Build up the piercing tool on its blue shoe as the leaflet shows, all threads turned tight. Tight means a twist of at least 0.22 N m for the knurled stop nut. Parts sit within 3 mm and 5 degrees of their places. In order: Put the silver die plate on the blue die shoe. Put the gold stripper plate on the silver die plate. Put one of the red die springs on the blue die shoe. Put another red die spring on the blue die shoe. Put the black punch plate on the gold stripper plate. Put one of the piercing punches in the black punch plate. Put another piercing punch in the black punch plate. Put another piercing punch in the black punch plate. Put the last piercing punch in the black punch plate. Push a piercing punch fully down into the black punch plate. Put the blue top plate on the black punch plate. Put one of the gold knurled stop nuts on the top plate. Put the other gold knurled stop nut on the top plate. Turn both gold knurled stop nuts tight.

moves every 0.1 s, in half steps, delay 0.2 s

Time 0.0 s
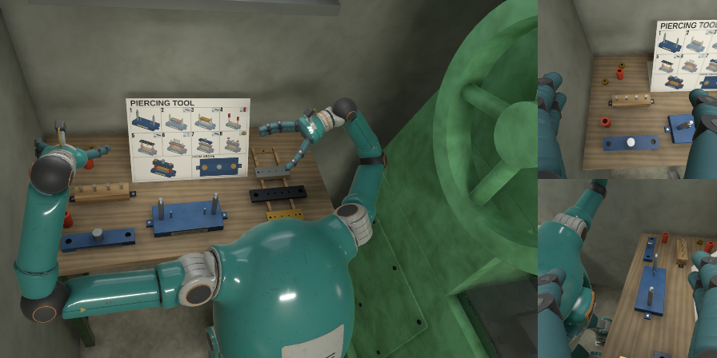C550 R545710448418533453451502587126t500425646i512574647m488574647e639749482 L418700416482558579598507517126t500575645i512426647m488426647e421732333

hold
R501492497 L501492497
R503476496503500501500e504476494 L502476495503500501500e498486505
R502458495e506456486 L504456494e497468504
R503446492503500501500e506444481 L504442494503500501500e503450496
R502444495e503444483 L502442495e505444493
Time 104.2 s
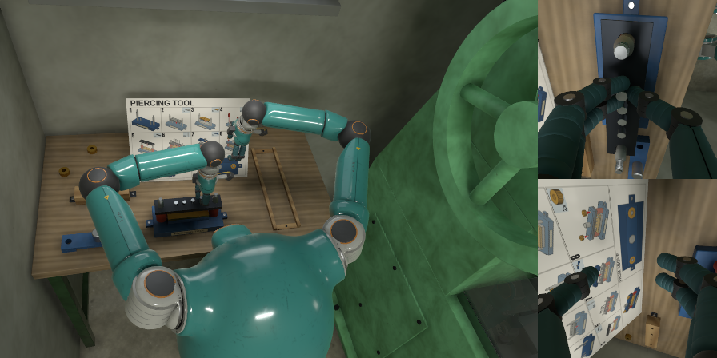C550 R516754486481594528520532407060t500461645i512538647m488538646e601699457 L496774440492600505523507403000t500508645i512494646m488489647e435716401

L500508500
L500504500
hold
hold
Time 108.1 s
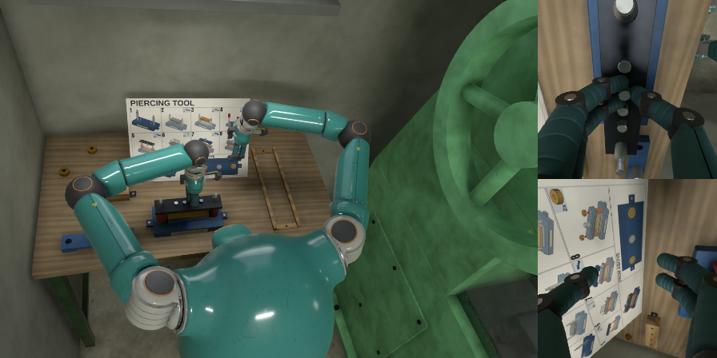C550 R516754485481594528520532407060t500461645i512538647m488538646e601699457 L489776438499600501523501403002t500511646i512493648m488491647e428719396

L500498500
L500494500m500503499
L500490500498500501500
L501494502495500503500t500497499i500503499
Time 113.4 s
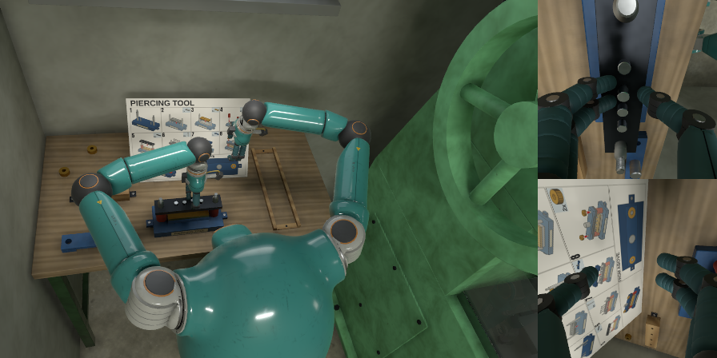C550 R516754485481594528520532407060t500461645i512538647m488538646e601699457 L489776438496600494524496403022t500519646i512480646m488481647e431719398

L499496498t500494500i500504500m500505500
Lt500494500i500506500m500505500
Lt500494500i500506500m500505500
Lt500494500i500505500m500505500
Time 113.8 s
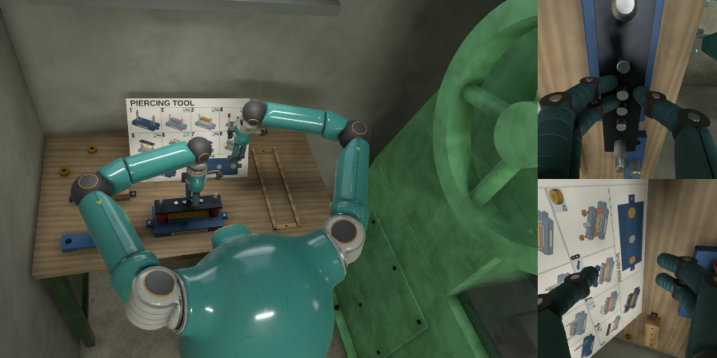C550 R516754486481594528520532407060t500461645i512538647m488538646e601699457 L489776438496600494524496403013t500514646i512483647m488486647e430719398

Lt500494500i500506500m500506500
Lt500499500i500506500m500506500
Lt500498499i500502499m500502499
Lt500495497i500503498m500503498
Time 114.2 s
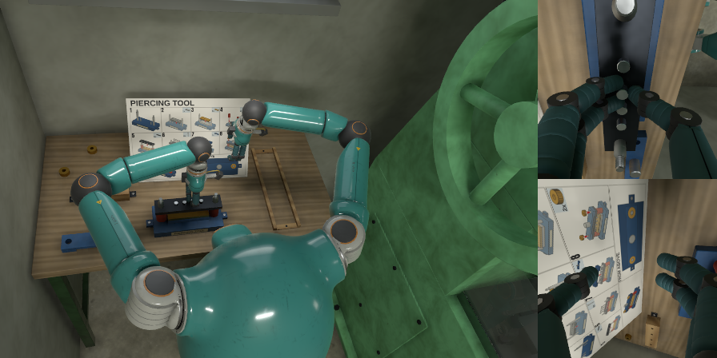C550 R516754485481594528520532407060t500461645i512538647m488538646e601699457 L489775438496600494524496403002t500508646i512488647m488490647e430718398

Lt500493497
Li500504498m500503498
Lm500503499
Lm500503499
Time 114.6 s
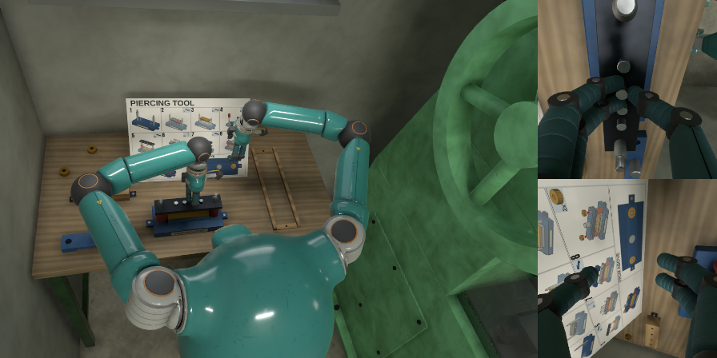C550 R516754486481594528520532407060t500461645i512538647m488538646e601699457 L489776438496600494524496403000t500507645i512488647m488492647e430718398

L499496498503500501500
L499492498t500497499i500504499
L499496498503500501500
L499504498503500501500
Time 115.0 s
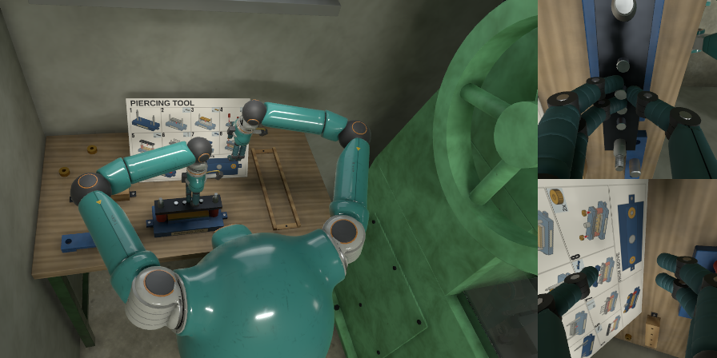C550 R516754486481594528520532407060t500461645i512538647m488538646e601699457 L488775438496600496524497403000t500507645i512488647m488493646e430718398

L500510500502500499500
L500510500
hold
L500504500
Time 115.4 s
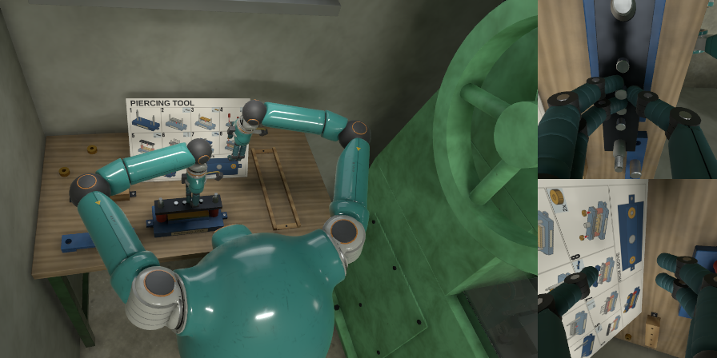C550 R516754485481594528520532407060t500461645i512538647m488538646e601699457 L489776438496600497524498403000t500507646i512488647m488493646e430718397

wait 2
L500502500m500501500
Lt500500499i500501499m500498500
L500500500t500508500i500496500m500492501
Lt500513500i500493500m500488500
Lt500512500i500492500m500488500
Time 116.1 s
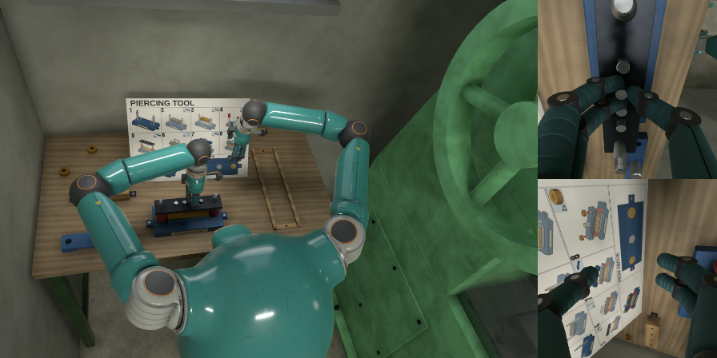C550 R516754485481594528520532407060t500461645i512538647m488538646e601700457 L489776438496600497524498403000t500508645i512488647m488493646e430719397

Li500493500m500492500
L500500500i500495500
Li500499500m500499500
L500498500t500505500i500496500m500495500
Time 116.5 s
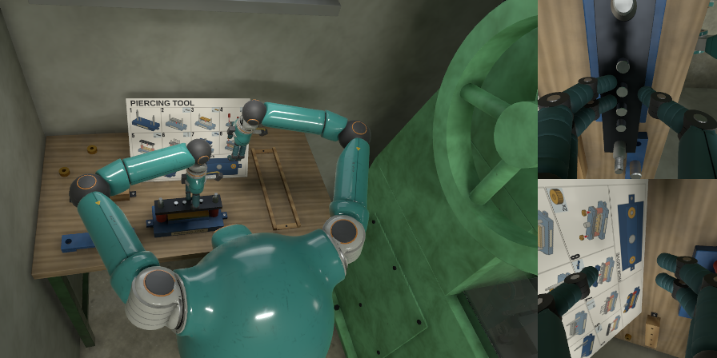C550 R516754485481594528520532407060t500461645i512538647m488538646e601699457 L488776438496600497524498403022t500520645i512480646m488481646e430719397

L500486500t500513500i500488500m500487500
L497468499t500520500i500480500m500480500
L487448500504500500500t500521500i500478500m500478500e488464490
L471436501510500502500t500515500
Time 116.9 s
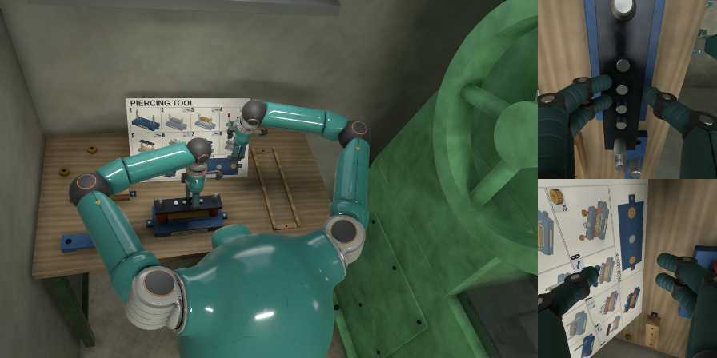C550 R516754486481594528520532407060t500461645i512538647m488538646e601699457 L488774438496600497524498403038t500528645i512473647m488473646e430718397

L445440503513500500500
L424448505515500499500i500497500
L415452505515500499500
L415454505513500500500
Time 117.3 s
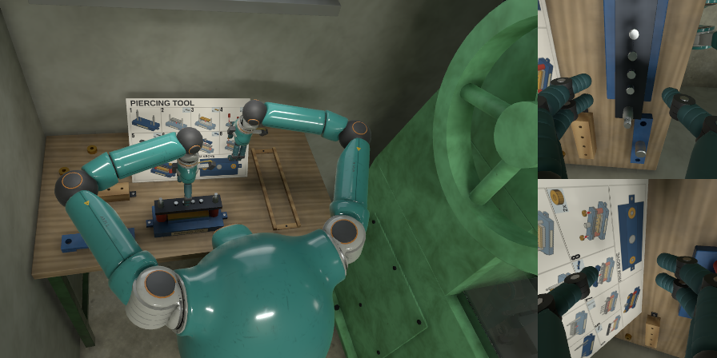C550 R516754485481594528520532407060t500461645i512538647m488538646e601699457 L480761439496600505524506403074t500546646i512455647m488455646e424710393

L420462505513500500500
L429472507514500502500
L454496503512500501500
L479516502507500501500
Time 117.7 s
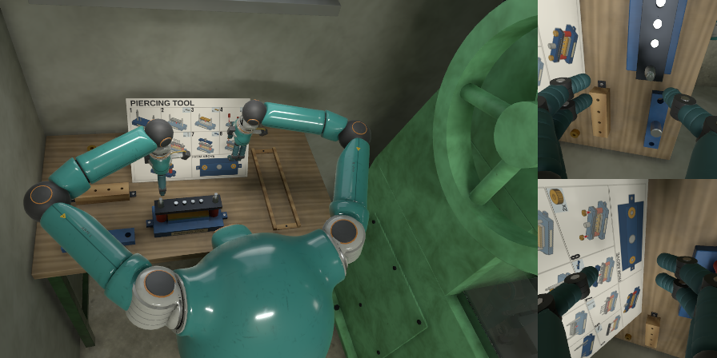C550 R516754485481594528520532407060t500461645i512538647m488538646e601699457 L462752440496599516524516404075t500546646i512455647m488455646e413707380

L494516501
hold
L500502500
hold
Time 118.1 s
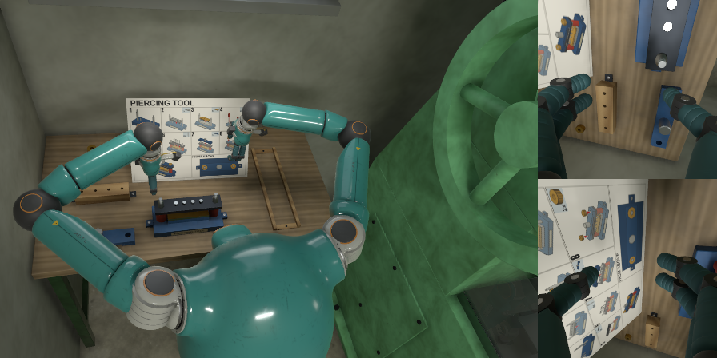C550 R516754486481594528520532407060t500461645i512538647m488538646e601699457 L457754440496598520523521405075t500546646i512455647m488455646e410708374

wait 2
B496499500
B484498500
B468495500
B455493500
B450492500
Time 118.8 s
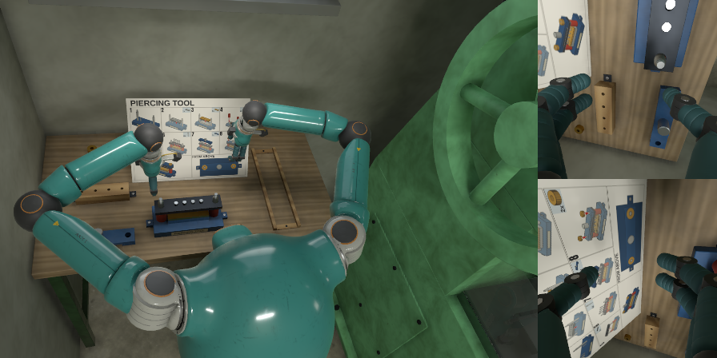C550 R517755484481594528521531407060t500461645i512538647m488538646e602699455 L458755439496598520524520405075t500546646i512455647m488455646e411708372

B454493499
B465495499
B481497500
hold
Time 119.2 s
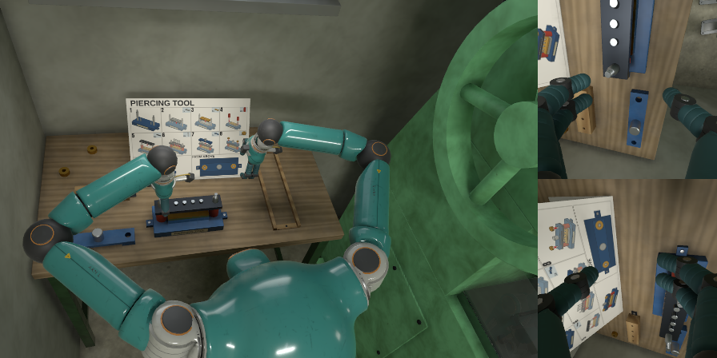C550 R529753465480594528520532408060t500461645i512538647m488538646e613699438 L470753420495598521523521405075t500546646i512455647m488455646e422707355

hold
hold
hold
hold
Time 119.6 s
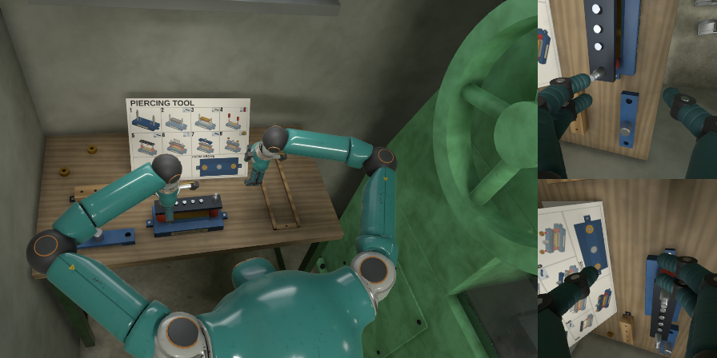C550 R530754462481594528520532407060t500461645i512538647m488538646e616699434 L472754417496598520523521405075t500546646i512455647m488455646e425708351

hold
hold
hold
hold
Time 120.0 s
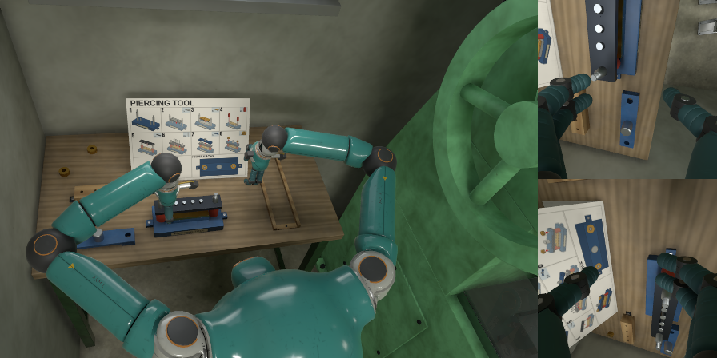C550 R530754462481594528520532407060t500461645i512538647m488538646e616699434 L472754417496598520523521405075t500546646i512455647m488455646e424708351

hold
L486508498
L465520497497500499500
L441532494493500499500
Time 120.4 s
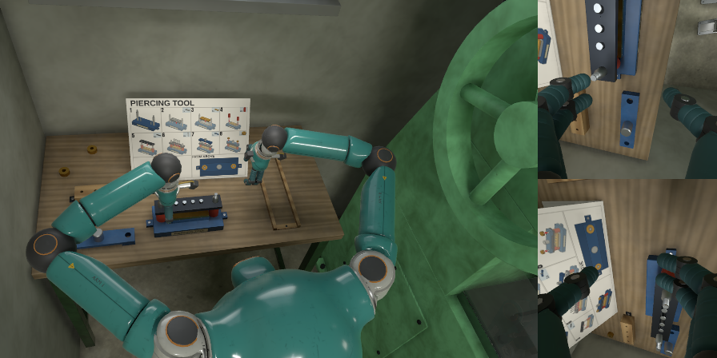C550 R530754462481594528520532407060t500461645i512538647m488538646e616699434 L472754417496598520523521405075t500546646i512455647m488455646e424708351

L424540491492500497500
L412546490492500497500
L405550490490500498500
L405550490490500498500
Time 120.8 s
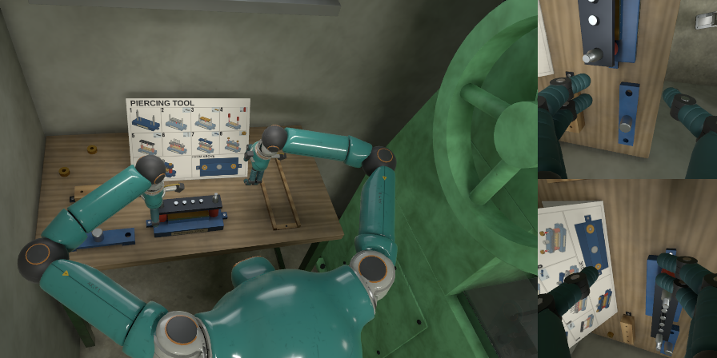C550 R530754462481594528520532407060t500461645i512538647m488538646e616699434 L461760415497599516523517404075t500546646i512455647m488455646e421711345

L408550490491500500500
L405552490491500500500
L408552490490500498500e495512485
L415552491490500498500
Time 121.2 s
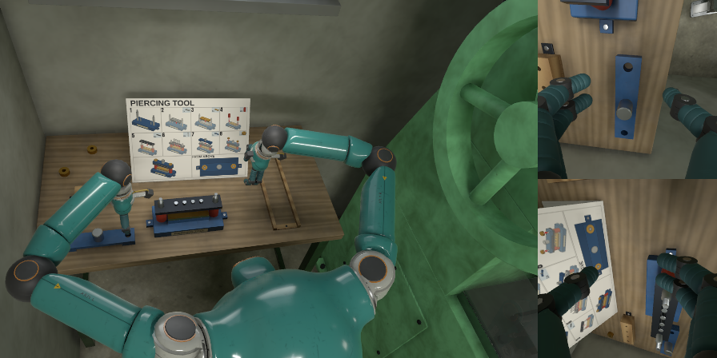C550 R530754462481594528520532407060t500461645i512538647m488538646e616699434 L440771413498600509524509403075t500546646i512455647m488455646e417715337

L429550493493500499500
L455546496496500500500
L481536498496500500500
L496520500
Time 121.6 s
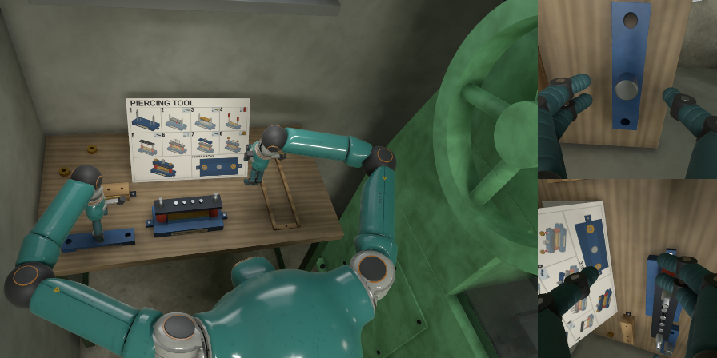C550 R530754462481594528520532407060t500461645i512538647m488538646e616699434 L422783411500600502524501403075t500546646i512455647m488455646e417719336

hold
hold
L499518498t500496500i500504500m500505500
L499538498501500502500t500495500i500505500
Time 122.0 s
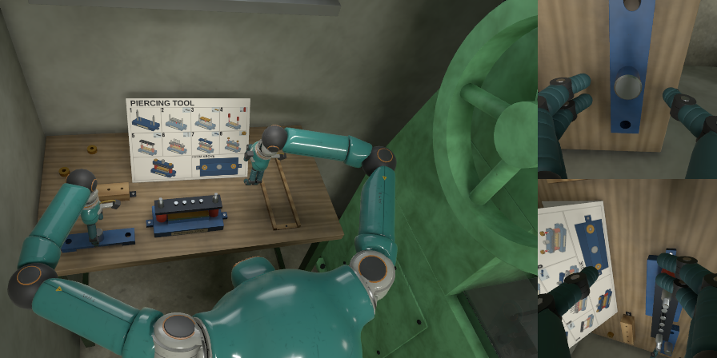C550 R530754462481594528520532407060t500461645i512538647m488538646e616699434 L420787410500600499523499403075t500546646i512455647m488455646e417721337

L499550498t500495500i500505500m500505500
L500550500t500495500i500505500m500505500
L500548500t500495500i500505500m500505500
L500536500t500495500i500505500m500505500
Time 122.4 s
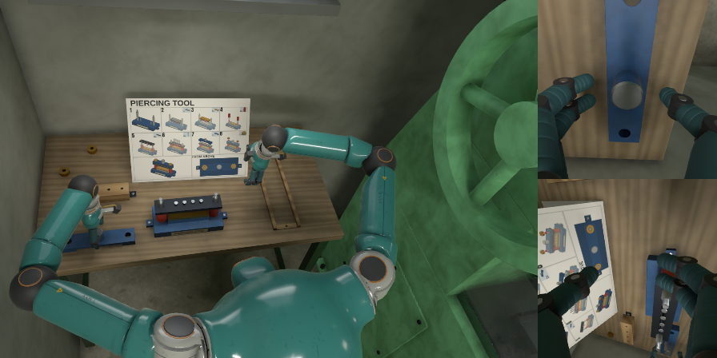C550 R530754462481594528520532407060t500461645i512538647m488538646e616699434 L419794410500600500523500403066t500542646i512459647m488459646e417724337

L500520500t500495500i500505500m500505500
Lt500495500i500505500m500505500
L502502499t500495500i500505500m500505500
Lt500495500i500505500m500505500
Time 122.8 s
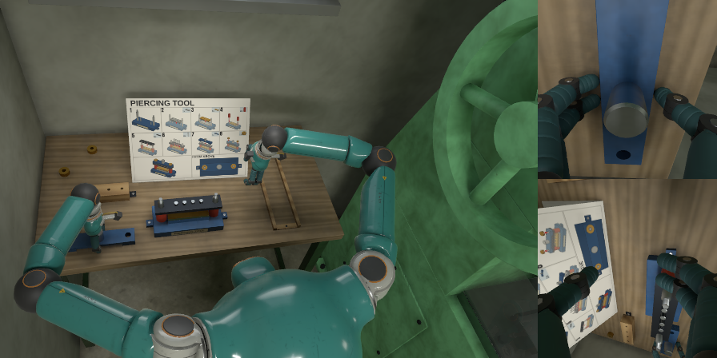C550 R530754462481594528520532407060t500461645i512538647m488538646e616699434 L419802410500600500523500403056t500537646i512464647m488464646e418728337

L500500500t500495500i500505500m500505500
Lt500499500i500501500m500501500
Lt500490498i500507499m500507499
Lt500481495i500514497m500514497
Lt500475492i500519495m500519495
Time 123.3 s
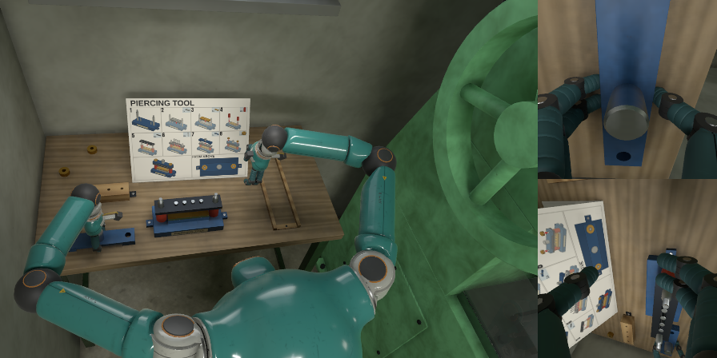C550 R530754462481594528520532407060t500461645i512538647m488538646e616699434 L419802410500600500523500403045t500531646i512469647m488469647e418728337

hold
Lt500475492i500521495m500520495
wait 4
L498496501
hold
hold
L500490500
L500482500
L500478500
L501474502
